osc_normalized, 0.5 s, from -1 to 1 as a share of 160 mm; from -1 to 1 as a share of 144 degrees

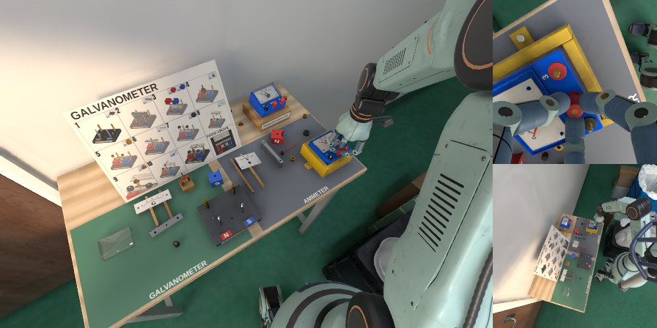R 440 -117 93, 0 0 -100, -87 50 0, 11, tips 0 -13 146, 12 6 146, -12 7 146. Base. Camera 40 205 678, 53 -3 -85, -7 -100 0

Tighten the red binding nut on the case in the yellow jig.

[0.000, 0.000, 0.000, 0.000, 0.000, -0.389, 1.00, 0.000, 0.016, -0.005, -0.014, -0.003, -0.007, 0.012, -0.012, -0.006, 0.000, 0.000, 0.000]
